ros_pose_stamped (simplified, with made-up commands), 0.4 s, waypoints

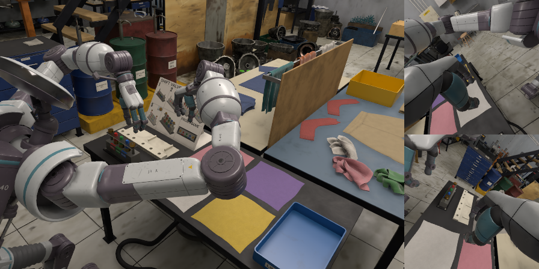R 657 -206 324, 1 -1 -100, 20 98 -1, 47, tips 21 24 153, 30 92 155, 6 92 154. L 457 -103 324, 0 -1 -100, 21 98 -1, 47, tips 22 -24 153, 30 -92 154, 6 -92 154. Base. Camera -214 -921 941, 69 49 -53, 60 -79 5
right_pose: {position: {x: 0.6571, y: -0.2065, z: 0.3244}, orientation: {x: 0.100, y: 0.995, z: -0.003, w: 0.004}}
right_gripper: {position: 0.0470}
right_thumb: {thumb_x: 0.0214, thumb_y: 0.0243, thumb_z: 0.1532}
right_index: {index_x: 0.0299, index_y: 0.0917, index_z: 0.1547}
right_middle: {middle_x: 0.0060, middle_y: 0.0919, middle_z: 0.1545}
left_pose: {position: {x: 0.4566, y: -0.1033, z: 0.3239}, orientation: {x: -0.103, y: -0.995, z: 0.004, w: 0.001}}
left_gripper: {position: 0.0473}
left_thumb: {thumb_x: 0.0216, thumb_y: -0.0244, thumb_z: 0.1531}
left_index: {index_x: 0.0297, index_y: -0.0919, index_z: 0.1544}
left_middle: {middle_x: 0.0060, middle_y: -0.0921, middle_z: 0.1543}
base: {forward: 0.0000, left: 0.0000, turn_left: 0.000}

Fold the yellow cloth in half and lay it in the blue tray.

right_pose: {position: {x: 0.6580, y: -0.2064, z: 0.3238}, orientation: {x: 0.100, y: 0.995, z: -0.003, w: 0.003}}
right_gripper: {position: 0.0473}
right_thumb: {thumb_x: 0.0216, thumb_y: 0.0245, thumb_z: 0.1534}
right_index: {index_x: 0.0301, index_y: 0.0923, index_z: 0.1550}
right_middle: {middle_x: 0.0062, middle_y: 0.0921, middle_z: 0.1545}
left_pose: {position: {x: 0.4576, y: -0.1032, z: 0.3234}, orientation: {x: -0.103, y: -0.995, z: 0.003, w: 0.001}}
left_gripper: {position: 0.0474}
left_thumb: {thumb_x: 0.0218, thumb_y: -0.0236, thumb_z: 0.1532}
left_index: {index_x: 0.0297, index_y: -0.0922, index_z: 0.1548}
left_middle: {middle_x: 0.0055, middle_y: -0.0921, middle_z: 0.1544}
base: {forward: -0.0033, left: -0.0722, turn_left: 0.020}
